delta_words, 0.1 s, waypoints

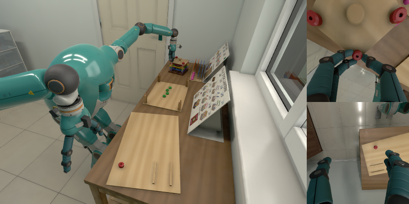R -204 415 343, 0 100 0, 31 0 95, 126, tips 0 -75 146, 12 74 147, -12 74 147. L 183 545 1468, 1 100 -1, 21 -1 -98, 13, tips 0 16 144, 12 -18 146, -12 -9 145. Base. Camera 666, 2 57 82, 100 -3 0

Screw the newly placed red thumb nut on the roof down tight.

R right 0 L right 1 tipaway 0 open 4t500503500i500497500m500497500 B500500500
